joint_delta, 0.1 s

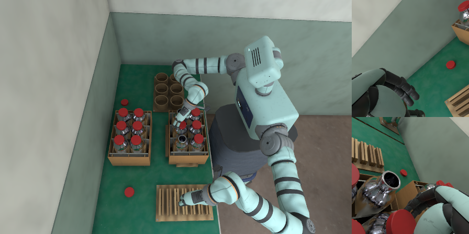R joints 80 39 -49 128 92 -119 103, 440 -5 202, 0 0 -100, 87 49 0, 40, tips 13 8 105, 20 61 105, 5 61 105. L joints 43 92 0 114 113 -100 66, 501 376 312, 0 1 -100, -100 0 0, 16, tips 12 -26 105, 20 -54 105, 5 -54 106. Torso joints 156. Base. Camera 622 491 1086, -16 -52 -84, -98 20 6

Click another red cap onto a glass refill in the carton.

R488497495498485506492485t504545484i497478493m499478491 L507498494497499498500499t500500500i500500500m500500500 B500500500
